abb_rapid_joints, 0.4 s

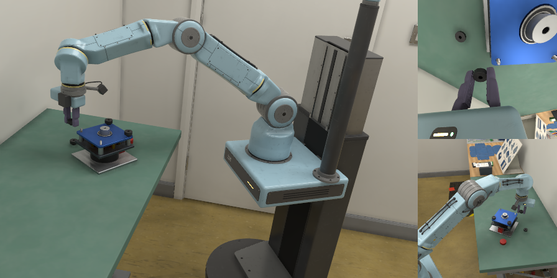R joints 5 51 11 58 -33 86 -57, 717 -8 111, 0 0 -100, -59 81 0, 23. Torso joints 475. Base. Camera 825 1254 692, -35 -83 -44, -93 34 11
MoveAbsJ [5.5,50.7,10.6,57.6,-33.4,86.1,-57.1], vmax, fine, tool0;
g_MoveTo 22.5;
Set_torso [475.1];
Set_base [0.0,0.0,0.0];

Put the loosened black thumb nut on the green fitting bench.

MoveAbsJ [8.0,59.0,10.3,53.2,-32.4,81.0,-58.1], vmax, fine, tool0;
g_MoveTo 17.8;
Set_base [-0.1,0.1,0.0];
